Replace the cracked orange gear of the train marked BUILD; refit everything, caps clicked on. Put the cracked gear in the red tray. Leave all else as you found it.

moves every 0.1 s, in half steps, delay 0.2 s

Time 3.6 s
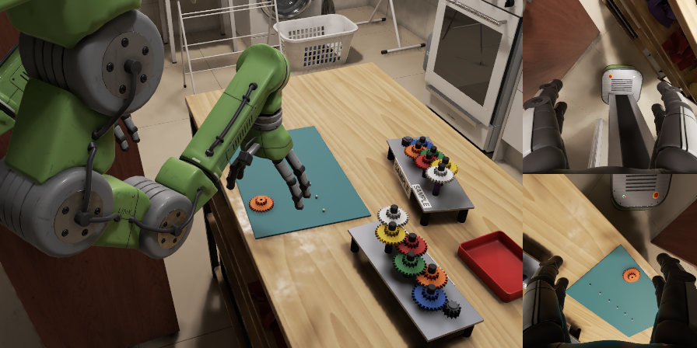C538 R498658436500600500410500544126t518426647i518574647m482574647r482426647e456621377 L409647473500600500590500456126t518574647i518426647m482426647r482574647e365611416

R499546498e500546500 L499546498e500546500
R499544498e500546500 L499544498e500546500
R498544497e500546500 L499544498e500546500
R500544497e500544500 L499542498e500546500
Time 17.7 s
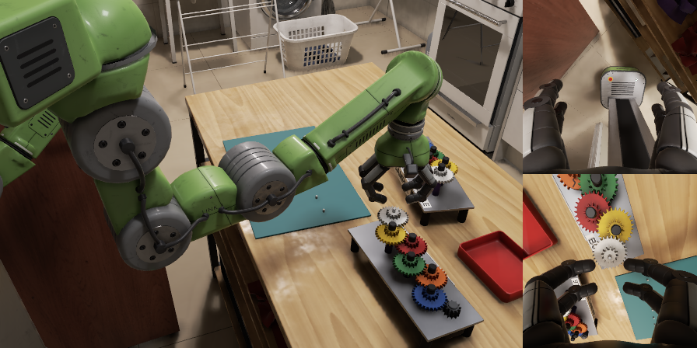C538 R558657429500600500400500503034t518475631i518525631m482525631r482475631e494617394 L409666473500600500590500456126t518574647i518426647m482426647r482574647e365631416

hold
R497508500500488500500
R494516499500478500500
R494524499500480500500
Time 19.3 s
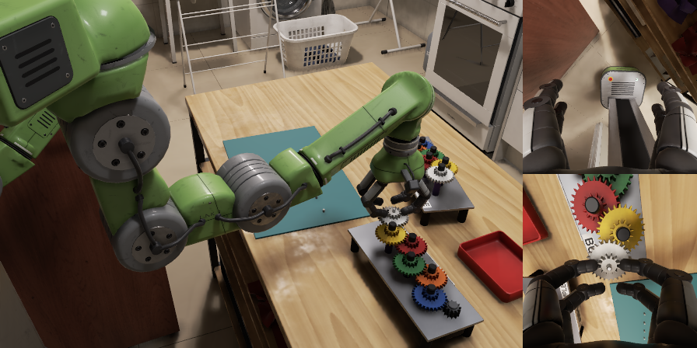C538 R558666430500600500401500488026t518478630i518520630m482515631r482487631e492622394 L409666473500600500590500456126t518574647i518426647m482426647r482574647e365631416

Rm500495499r500506499
Rm500495500r500505500
Rm500496500
Rm500496500
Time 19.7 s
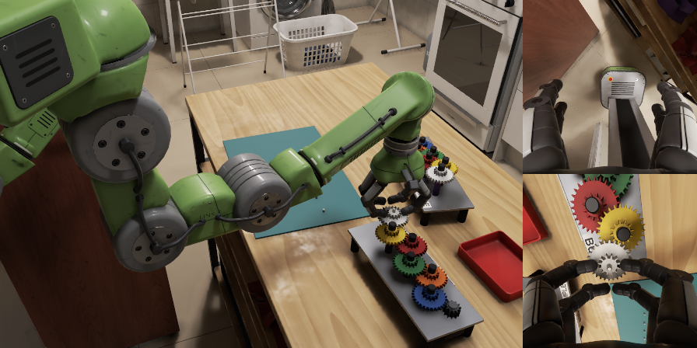C538 R558666430500600500401500488026t518478630i518520630m482509630r482494630e492622394 L409666473500600500590500456126t518574647i518426647m482426647r482574647e365631416

Rt500504500i500498500m500498499r500502499
Rt500508498i500493497m500494496r500507495
Rt500510496i500489495m500490493r500511492
Rt500509496i500488494m500489493r500512492
Rt500509496i500486494m500488493r500513492
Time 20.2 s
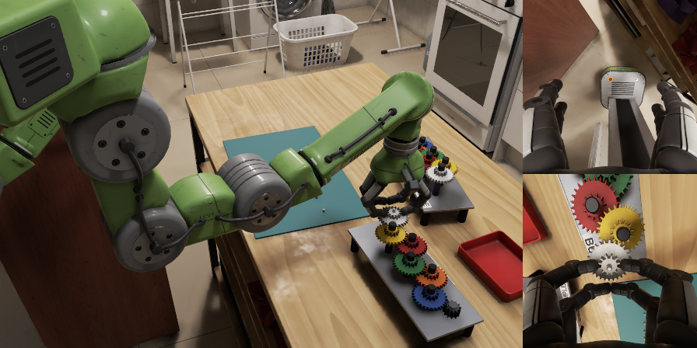C538 R558666430500600500401500488022t518481630i518519630m482507630r482495630e492622394 L409666473500600500590500456126t518574647i518426647m482426647r482574647e365631416

R497496500r500513493
R497482500
R497468500
R499458498
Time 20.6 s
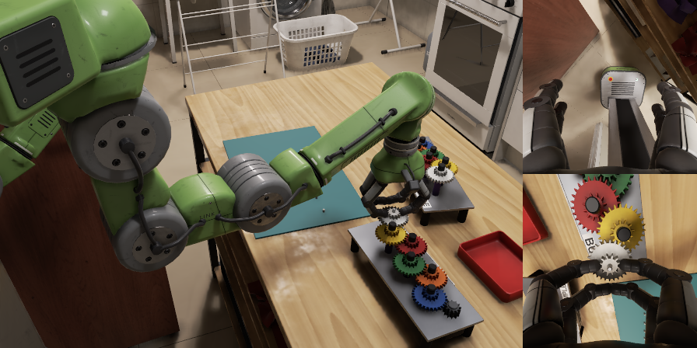C538 R558666430500600500401500488020t518482630i518519630m482507630r482496630e492622394 L409666473500600500590500456126t518574647i518426647m482426647r482574647e365631416

R496456501
R491462515500496500500
R483472534500492500500
R472492558500482500500
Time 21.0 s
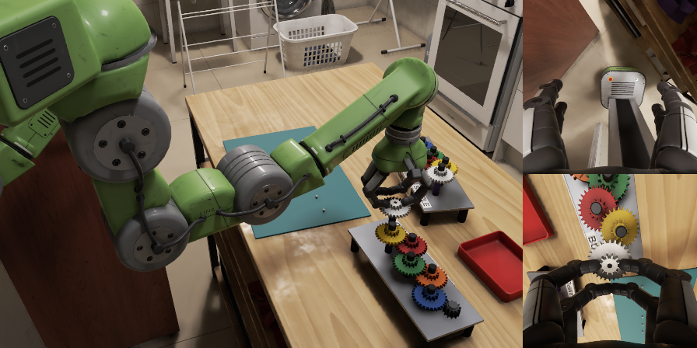C538 R557657430500600500401500488020t518482630i518519630m482507630r482496630e493617395 L409666473500600500590500456126t518574647i518426647m482426647r482574647e365631416

R464512577500474500500
R461538585500472500500
R462558584500476500500
R464572577502476499500
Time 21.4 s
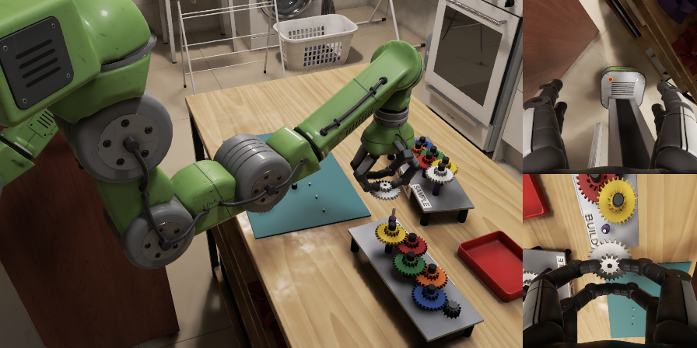C538 R552658443500600500403500474020t518482630i518519630m482507630r482496630e492617401 L409666473500600500590500456126t518574647i518426647m482426647r482574647e365631416

R468578572502476499500
R470580565503478500500
R474576557503482500500
R480570539503490498500
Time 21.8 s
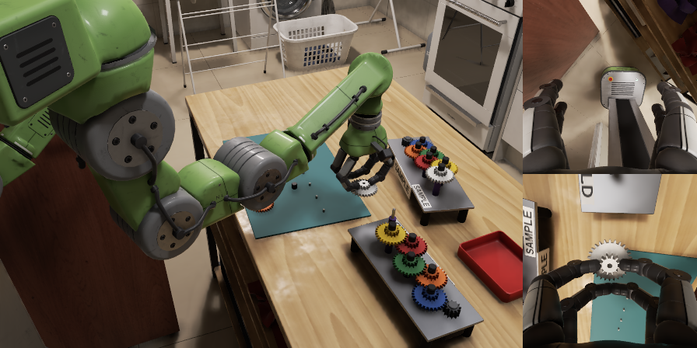C538 R545673460500600499409499458020t518482630i518519630m482508630r482496630e490625408 L409666473500600500590500456126t518574647i518426647m482426647r482574647e365631416

R488560520503496498500
R495546507
R497534500t500507497i500490495m500490494r500509494
R498518497t500502499i500496498m500496498r500503498
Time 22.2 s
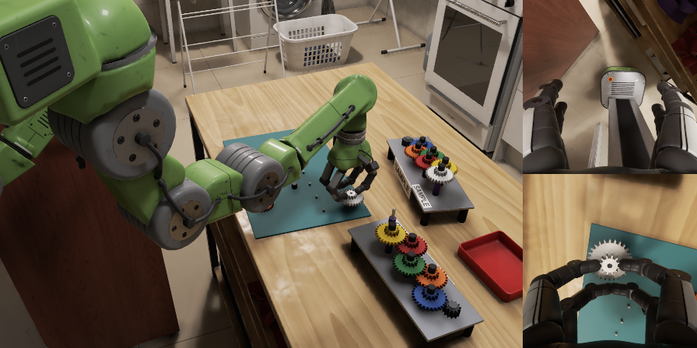C538 R542687467500600499413499451020t518482630i518519630m482508630r482496630e489630411 L409666473500600500590500456126t518574647i518426647m482426647r482574647e365631416

Rt500499500i500501500m500501500r500499500
Rt500498500
Rt500498500i500502500m500502500r500498500
Rt500498500i500502500m500502500r500498500
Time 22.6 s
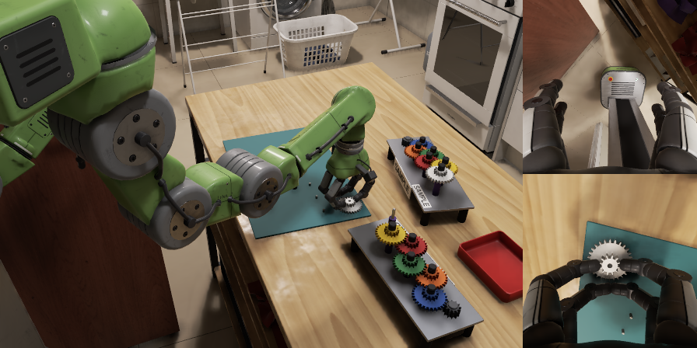C538 R542690467500600500413500452024t518480630i518520630m482509631r482495631e489631410 L409666473500600500590500456126t518574647i518426647m482426647r482574647e365631416

Rt500495501i500506500m500507500r500493500
Rt500490502i500512500m500516500r500483500
Rt500492500i500513500r500482500
Rt500493500i500507500m500510500
Rt500496500i500501500
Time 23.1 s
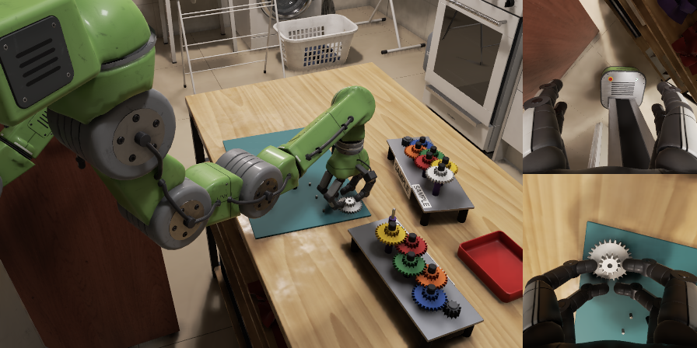C538 R542690467500600500412500452037t518474631i518528631m482518631r482485631e489631410 L409666473500600500590500456126t518574647i518426647m482426647r482574647e365631416

Rt500498500i500495500
Rt500501500
Rt500502500i500495500
Rt500503500i500496501
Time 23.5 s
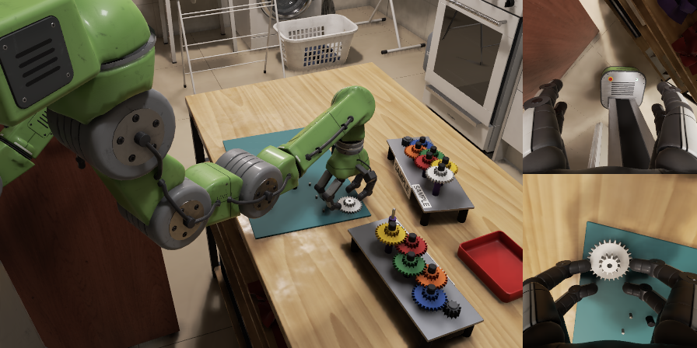C538 R542690467500600500412500452045t518469631i518530630m482525631r482475631e489631410 L409666473500600500590500456126t518574647i518426647m482426647r482574647e365631416

Ri500500501r500501500
Rt500505499i500496499m500495498r500506498
Rt500508498i500491497m500490496r500511496
Rt500508497i500489495m500488495r500511495
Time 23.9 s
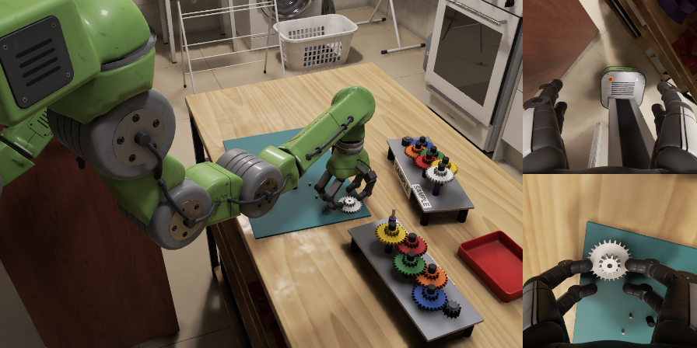C538 R542690467500600500412500452038t518472631i518526630m482525631r482475631e489631410 L409666473500600500590500456126t518574647i518426647m482426647r482574647e365631416

Rt500499501i500502501m500504502r500495501
hold
Rt500495502i500508503
Rt500498501i500503502
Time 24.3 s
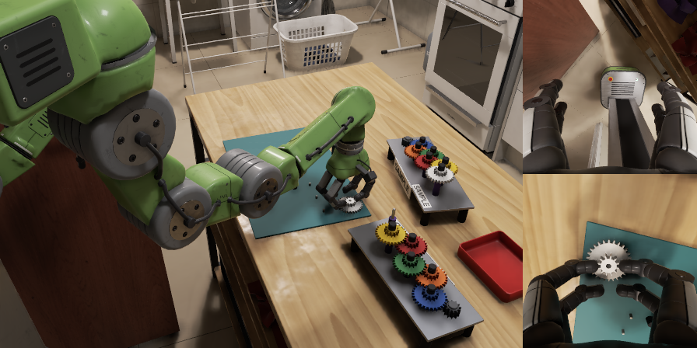C538 R542690467500600500412500452027t518478629i518521629m482518628r482481628e489631410 L409666473500600500590500456126t518574647i518426647m482426647r482574647e365631416

R499498498i500501500
Rm500501500
R499496498t500499500i500501500m500502500r500499500
R499478498r500498501
R499456496m500501500r500499501
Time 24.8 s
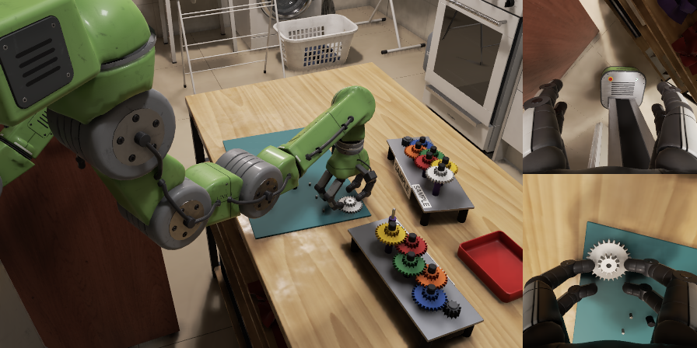C538 R542690467500600500413500452035t518474631i518525630m482525631r482475630e489631410 L409666473500600500590500456126t518574647i518426647m482426647r482574647e365631416

R501438482500496500500
R507428464500494500500t500503500i500498500m500497500r500503500
R511422443500490500500t500503499i500497499m500496498r500504498
R514420428498486501500t500503500i500498501m500498500r500503500
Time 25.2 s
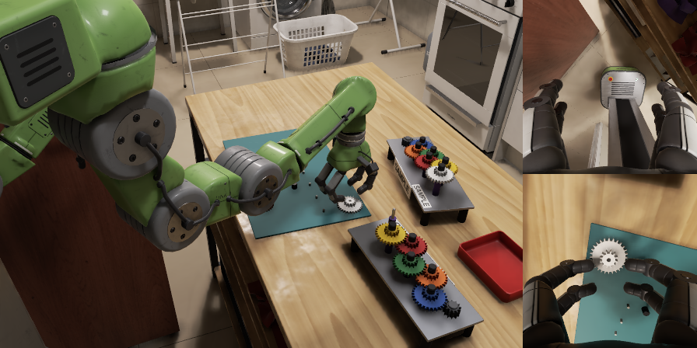C538 R542681465500600501413501450036t518473631i518526630m482526631r482473631e489628408 L409666473500600500590500456126t518574647i518426647m482426647r482574647e365631416

R515424416498482501500t500500499i500499500m500498500r500502500
R517430409498482501500t500502499i500495499m500495499r500505499
R520440403498482501500t500503500i500495500m500496500r500504500
R520450397496480501500t500504501
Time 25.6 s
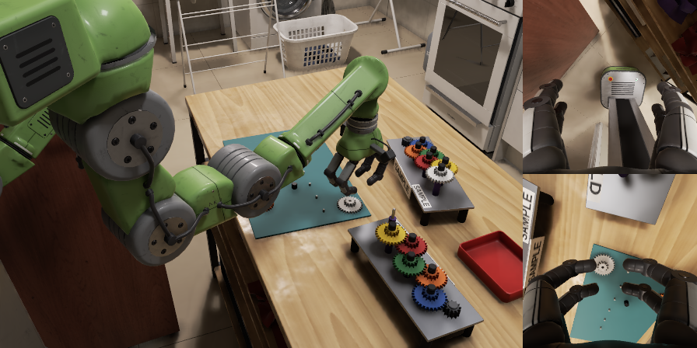C538 R546665450501600501419501441032t518476630i518524631m482523631r482477631e488622400 L409666473500600500590500456126t518574647i518426647m482426647r482574647e365631416

R519470395496480501500t500499500i500500501
R519486398498480501500t500502499i500495498m500495498r500505498
R515496416498484501500t500501500i500499500m500499500r500501500e498504468
R511498443498488501500t500502500i500497499m500497499r500503499
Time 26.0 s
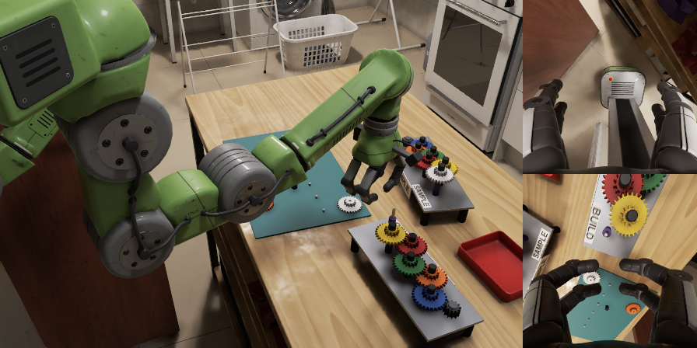C538 R550657429501600501428501431025t518479630i518520631m482520630r482481630e486617390 L409666473500600500590500456126t518574647i518426647m482426647r482574647e365631416

R505500471t500501501i500502501m500502501r500498501
hold
hold
hold
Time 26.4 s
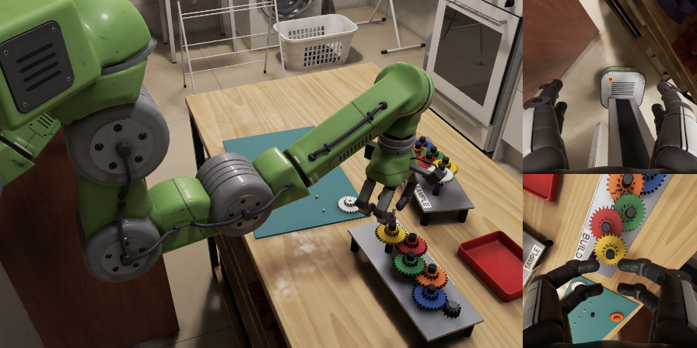C538 R552657419500600501433501426021t518480630i518518630m482518630r482482630e486617387 L409666473500600500590500456126t518574647i518426647m482426647r482574647e365631416

R498498497
hold
hold
hold
